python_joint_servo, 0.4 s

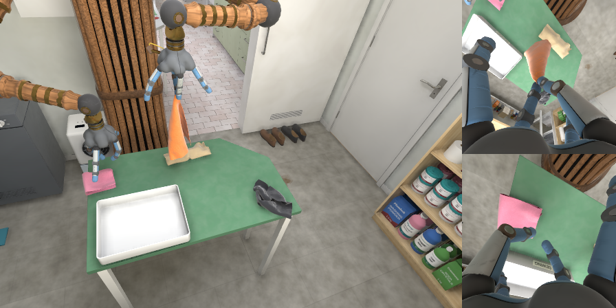R joints 59 53 -127 113 41 -78 2, 440 -152 965, 0 0 -100, 34 94 0, 24, tips 0 -22 179, 146 0 158, 0 22 179, -144 0 160. L joints 53 76 -93 131 77 -97 78, 510 171 1298, 0 0 -100, -100 -1 0, 0, tips 0 9 182, 115 0 177, -1 -6 182, -123 0 175. Torso joints 675. Base. Camera 1378 15 1860, -64 30 -70, 34 94 9
right.servo_j([1.038, 0.932, -2.211, 1.973, 0.713, -1.357, 0.027])
right.gripper.move(0.024)
right.move_thumb(0.000, -0.022, 0.179)
right.move_index(0.146, 0.000, 0.158)
right.move_middle(0.000, 0.022, 0.179)
right.move_ring(-0.144, 0.000, 0.160)
left.servo_j([0.925, 1.330, -1.624, 2.281, 1.348, -1.687, 1.355])
left.gripper.move(0.000)
left.move_thumb(0.000, 0.009, 0.182)
left.move_index(0.115, 0.000, 0.177)
left.move_middle(-0.001, -0.006, 0.182)
left.move_ring(-0.123, 0.000, 0.175)
torso.move(0.675)
base.move(0.000, 0.000, 0.000)

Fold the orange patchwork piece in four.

right.move_index(0.146, 0.000, 0.157)
right.move_middle(0.000, 0.023, 0.179)
right.move_ring(-0.147, 0.000, 0.156)
left.move_thumb(0.000, -0.013, 0.169)
left.move_middle(0.000, 0.023, 0.164)
left.move_ring(-0.129, 0.000, 0.171)
